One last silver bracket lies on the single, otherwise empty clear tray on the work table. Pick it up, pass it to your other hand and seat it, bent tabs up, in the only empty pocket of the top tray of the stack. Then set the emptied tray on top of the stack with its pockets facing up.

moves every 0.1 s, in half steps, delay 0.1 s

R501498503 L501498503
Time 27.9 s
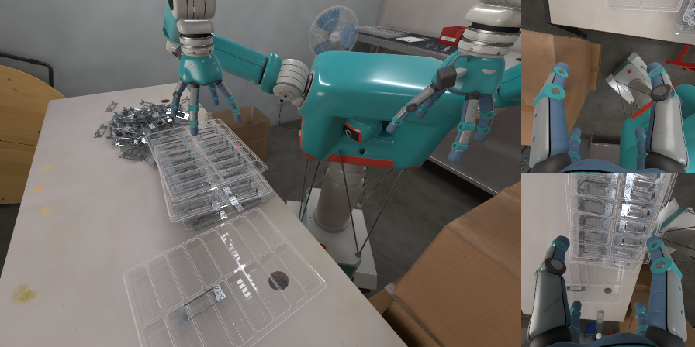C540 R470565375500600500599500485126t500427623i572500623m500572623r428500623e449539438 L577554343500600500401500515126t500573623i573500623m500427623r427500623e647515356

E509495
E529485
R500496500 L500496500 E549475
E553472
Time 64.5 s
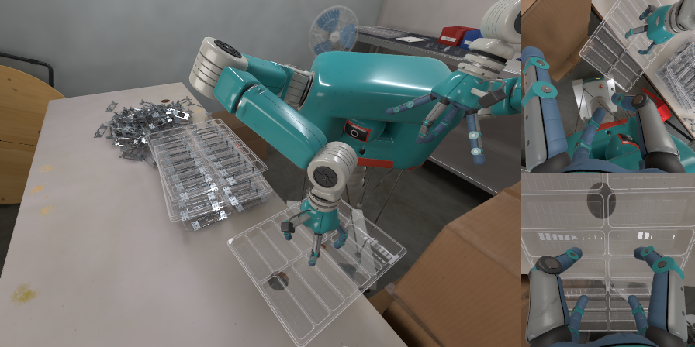C540 R532620332500600500518500598094t500446623i554500623m500554623r446500623e480540375 L585565357474596493417474451017t500516623i596500609m500485623r405500610e670526349

R500520500
R500526500
R500528500
R499524502
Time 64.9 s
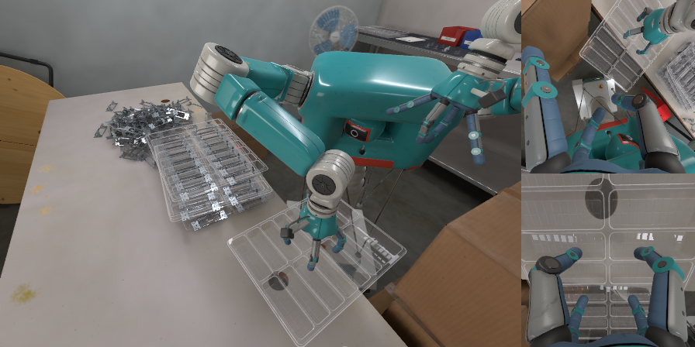C540 R532625332500600500518500598094t500446623i554500623m500554623r446500623e480543374 L585565357474596493417474450017t500516623i596500609m500485623r405500610e670526349

R499518502e504504495
R502512501
R502504501
hold
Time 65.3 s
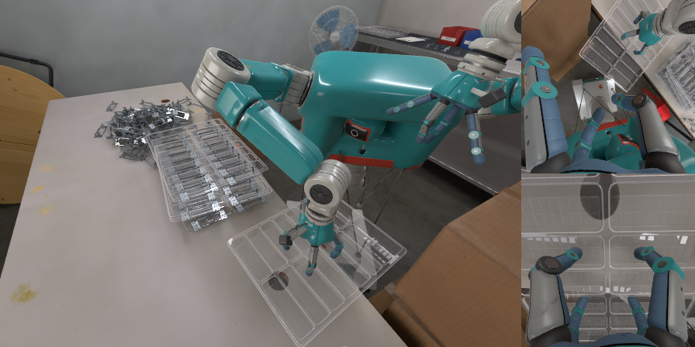C540 R532630332500600500518500598094t500446623i554500623m500554623r446500623e481544373 L585565357474596493417474451017t500516623i596500609m500485623r405500610e670525349

R499498502
hold
hold
Rt500506500i495500500m500494500r506500500
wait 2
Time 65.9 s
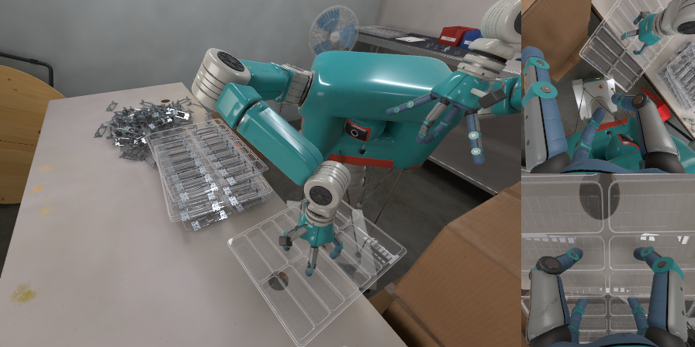C540 R532630332500600500518500598090t500449623i552500623m500552623r448500623e481545372 L585565357474596493417474450017t500516623i596500609m500485623r405500610e670525349

Ri495500500m500494500r506500500
Ri495500500m500495500r505500500
Rt500501500i495500500m500495500r505500500
Rt500502500i495500500m500495500r505500500
Rt500504500i495500500m500495500r505500500
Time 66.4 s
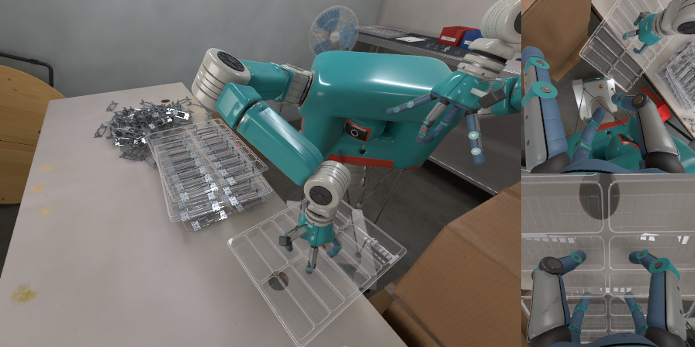C540 R532630332500600500518500598079t500452623i545500623m500544623r455500623e481545372 L585565357474596493417474451017t500516623i596500609m500485623r405500610e670525349

Rt500505500i495500500m500495500r505500500
Rt500505500i499500500m500495500r505500500
Rt500505500m500500501r499500500
Rt500501500i499500500m500499500r501500500
Rt500504499i492500499m500493499r507500499
Rt500507499i487500498m500486497r513500498
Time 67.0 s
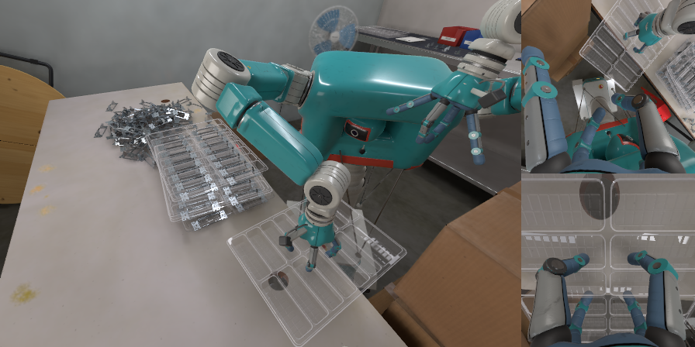C540 R532630332500600500518500598069t500457623i542500623m500540623r459500623e481545372 L585565357474596493417474451017t500516623i596500609m500485623r405500610e670525349

Rt500510499i484500497m500484497r516500497
Rt500509499r514500497
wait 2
R502492501
R500482503
R496464505
R493446508
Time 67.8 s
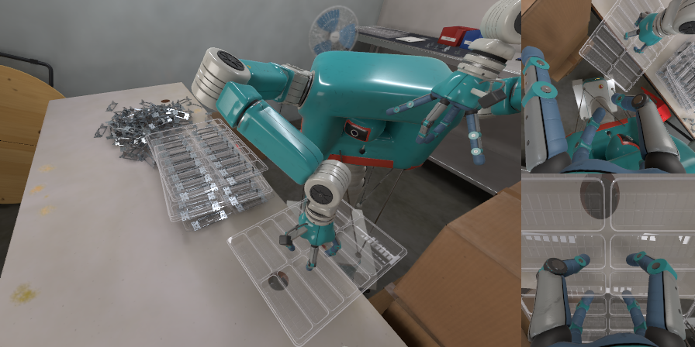C540 R532629332500600500518500598067t500458623i541500623m500539623r461500623e481544373 L585565357474596493417474450017t500516623i596500609m500485623r405500610e670525349

R488424514
R483408520500498500500
R472406526500494500500
R464416535500490500500
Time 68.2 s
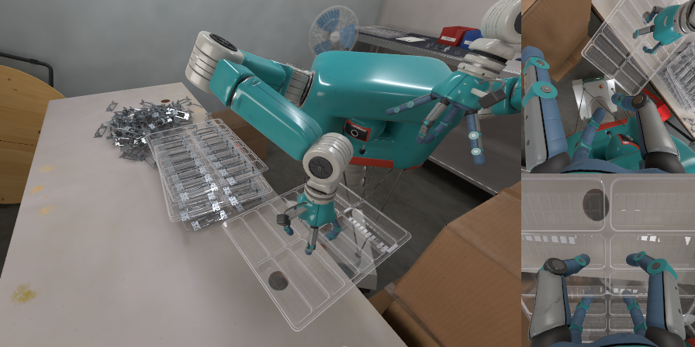C540 R529614335500600500518500598067t500458623i541500623m500539623r461500623e477537379 L585565357474596493417474450017t500516623i596500609m500485623r405500610e670525349

R451434547500484500500
R441450558500474500500e449482573
R431464567502468501500
R425474573502464501500
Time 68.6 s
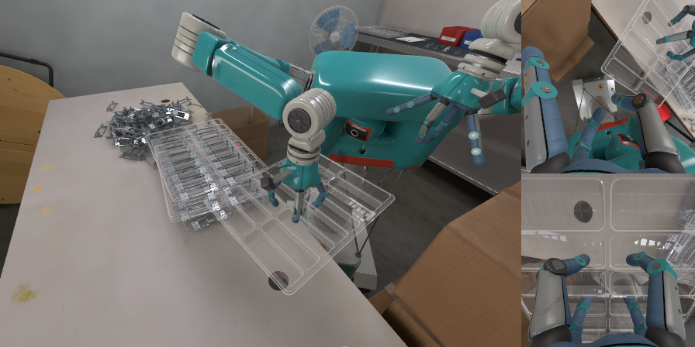C540 R519600344500600499505501600067t500458623i541500623m500539623r461500623e467532393 L585565357474596493417474451017t500516623i596500609m500485623r405500610e670526349

R422478573500462500500
R424480571500462500500
R428482570500460500500
R431486567500458500500
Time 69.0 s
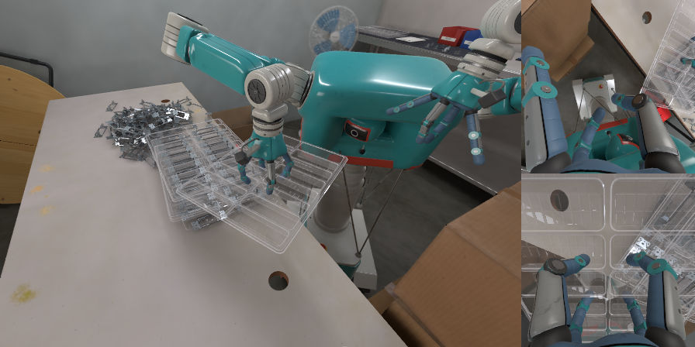C540 R502595360500600499477501597067t500458623i541500623m500539623r461500623e455535413 L585565357474596493417474450017t500516623i596500609m500485623r405500610e670526349

R435492562502456501500
R437494559502454501500
R440496556500452500500
R440498556500452500500
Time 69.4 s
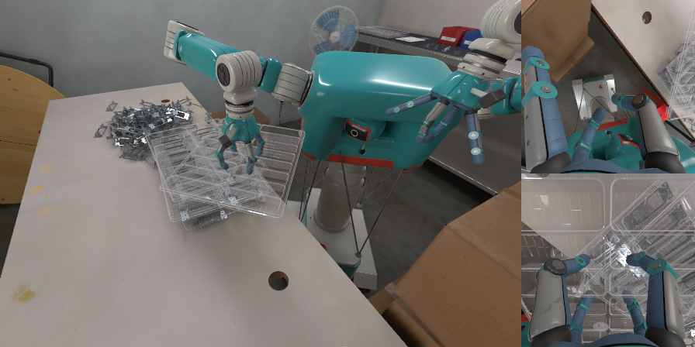C540 R488594373500600500447500585067t500458623i541500623m500539623r461500623e449542434 L585565357474596493417474450017t500516623i596500609m500485623r405500610e670526349

R441498558499454502500
R441496558500454500500e504540581
R440496559500452500500e509544575
R441498555500452500500e511544569
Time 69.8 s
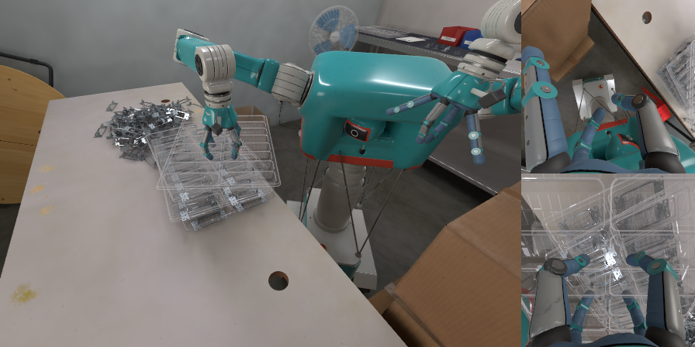C540 R475594386500600500421501562067t500458623i541500623m500539623r461500623e449549452 L585565357474596493417474450017t500516623i596500609m500485623r405500610e670526349

R447502552502456501500e514536563
R453506544499462502500e519520554
R465512533500472500500e518504543
R479516521502484501500
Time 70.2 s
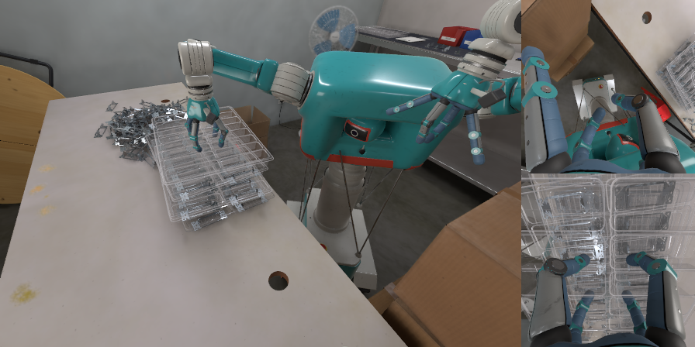C540 R463595397500600499406501533067t500458623i541500623m500539623r461500623e452557467 L585565357474596493417474450017t500516623i596500609m500485623r405500610e670526349

R489514509502492501500
R497510503
hold
Ri486501498m501486498r513501498
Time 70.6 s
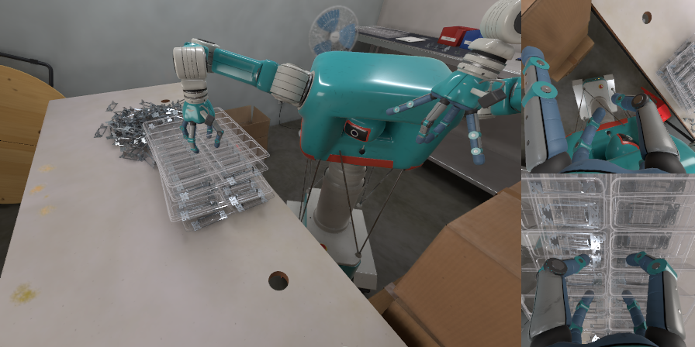C540 R460598400500600500403500525067t500458623i541500623m500539623r461500623e454557470 L585565357474596493417474450017t500516623i596500609m500485623r405500610e670526349

Ri486501498m501486498r513501498
Ri486501498m501486497r513501498
Ri486501498m501486497r513501498
R499498502i486501498m501486497
R499502502i486501498m501486497
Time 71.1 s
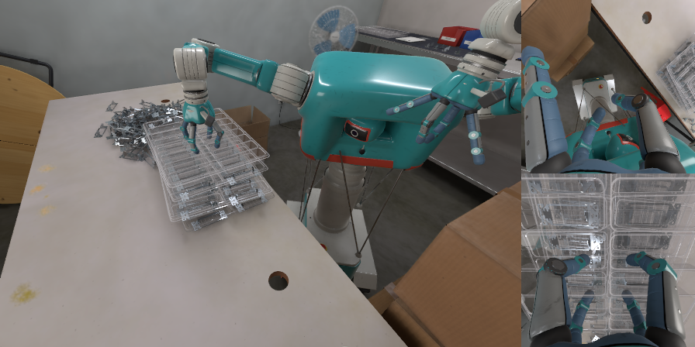C540 R460598400500600500403500526067t500458623i541500623m500539623r461500623e454557470 L585565357474596493417474451017t500516623i596500609m500485623r405500610e670526349

R499506502i486501498m501486497
R499510502i486501498m501486497r513501497
R500512500i486501498m501486497r513501497
R500512500i486501498m501486497r513501498
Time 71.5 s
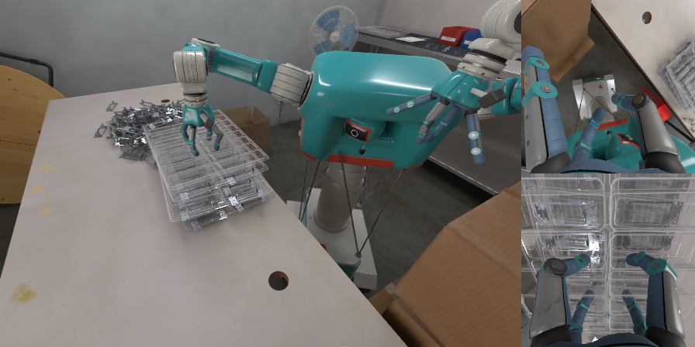C540 R460601400500600500403500526067t500458623i541500623m500539623r461500623e454557471 L585565357474596493417474451017t500516623i596500609m500485623r405500610e670526349

R499508502i486501498m502486497r513501498
R499504502i486501498m502486497r513501498
Ri486501498m502486497r513501497
Ri486501498m502486497r513501497
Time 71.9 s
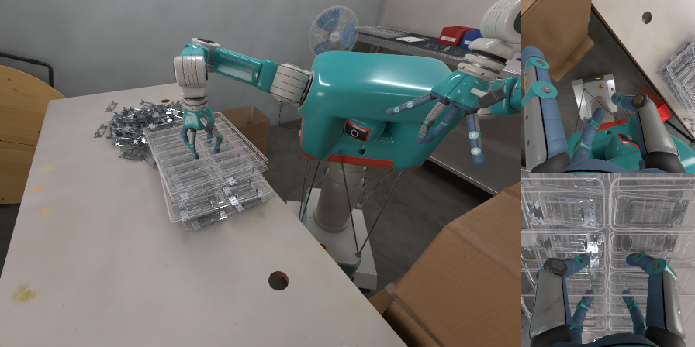C540 R460603400500600500403500526067t500458623i541500623m500539623r461500623e454557471 L585565357474596493417474451017t500516623i596500609m500485623r405500610e670526349

Ri486501497m502486497r513501497
Ri486501497m502486496r513501497
Rt500507499i489501498m501490498r510501498
Rt500502500i496500500m500497500r503500500
Rt500499500i501500500m500501500r499500500
Rt500498500i502500500m500502500r498500500
Rt500497500i503500500m500503500r497500500
Rt500496500i504500500m500504500r496500500
Rt500491500i509500500m500511500r489500500
Rt500494500i507500500m500509500r491500500
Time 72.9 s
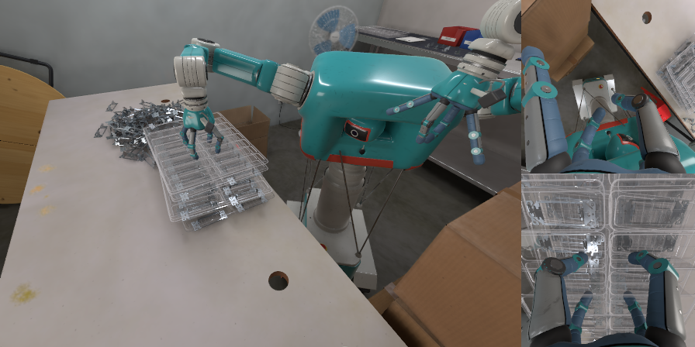C540 R460603400500600500403500526076t500454623i546500623m500543623r457500623e454557471 L585565357474596493417474451017t500516623i596500609m500485623r405500610e670526349

Ri504500500m500506500r494500500
hold
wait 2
R500494500
R500486500
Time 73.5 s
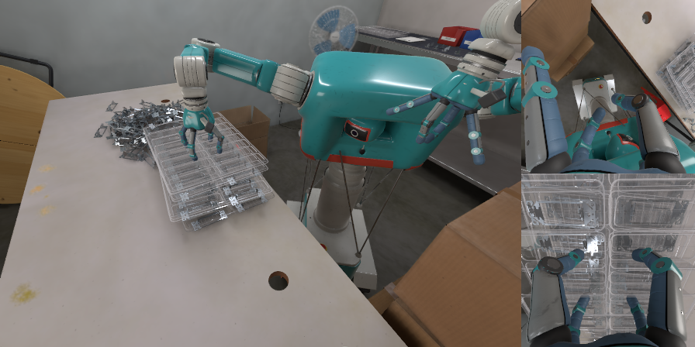C540 R460603400500600500403500526088t500449623i551500624m500550623r449500623e454557471 L585565357474596493417474451017t500516623i596500609m500485623r405500610e670526349

R502470501
R502454501
R500436503
R500422503e498478490
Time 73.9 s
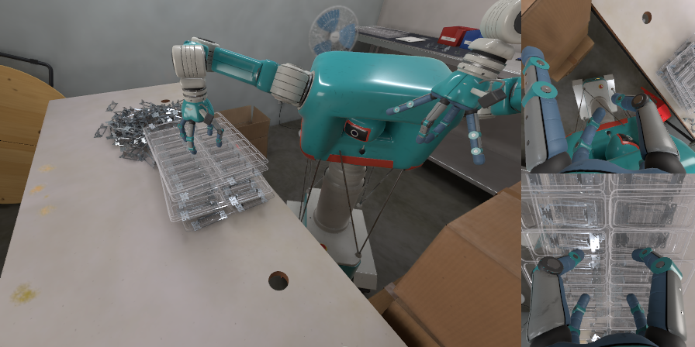C540 R460595400500600500403500526088t500449623i551500624m500550623r449500623e454556470 L585565357474596493417474451017t500516623i596500609m500485623r405500610e670526349

R502422501e501464490
R502430501e504462490
R500450500e502474491
R500472500e501488496
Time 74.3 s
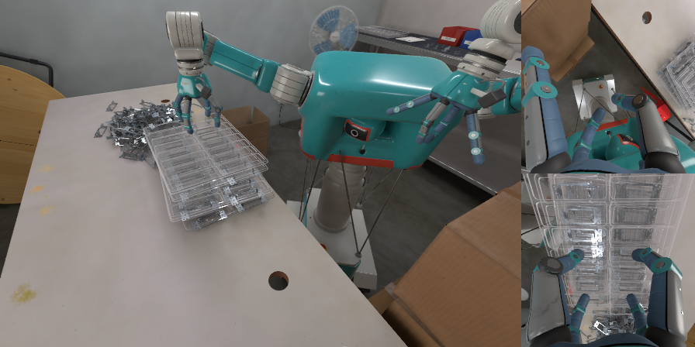C540 R460580400500600500403500526088t500449623i551500624m500550623r449500623e454550468 L585566357474596493417474451017t500516623i596500609m500485623r405500610e670526349

R500488500
R502494501
hold
hold
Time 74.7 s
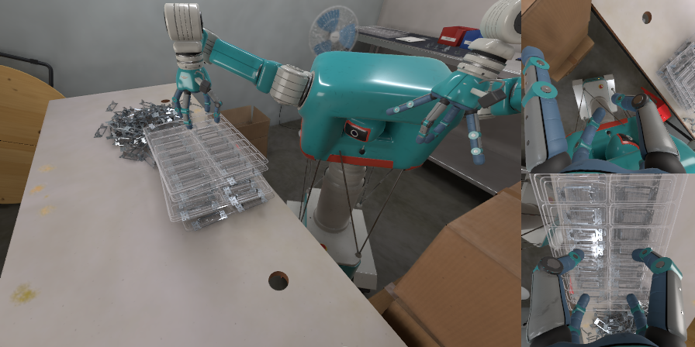C540 R460578399500600500403500526088t500449623i551500624m500550623r449500623e454548467 L585565357474596493417474451017t500516623i596500609m500485623r405500610e670526349

hold
hold
hold
hold
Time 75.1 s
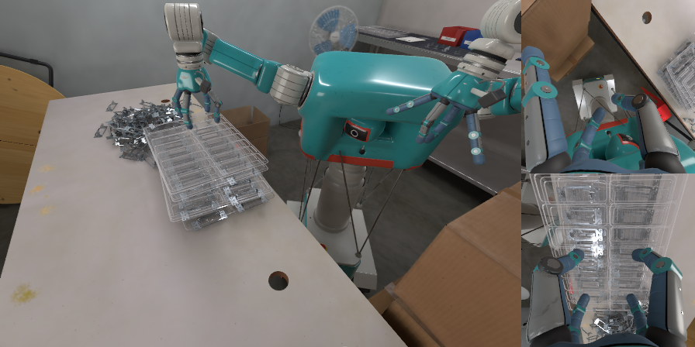C540 R460578399500600500403500526088t500449623i551500624m500550623r449500623e454548467 L585565357474596493417474451017t500516623i596500609m500485623r405500610e670526349

hold
hold
hold
hold
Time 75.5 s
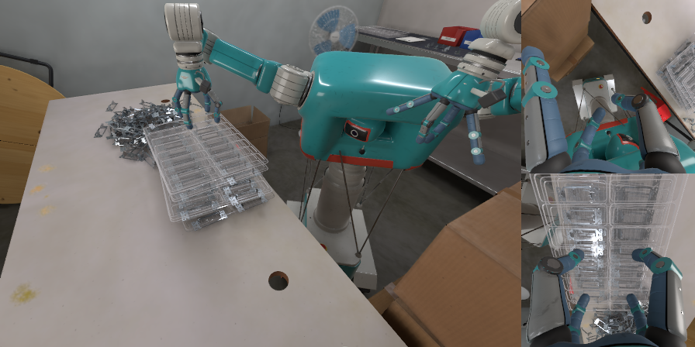C540 R460578399500600500403500526088t500449623i551500624m500550623r449500623e454548467 L585565357474596493417474451017t500516623i596500609m500485623r405500610e670526349

done
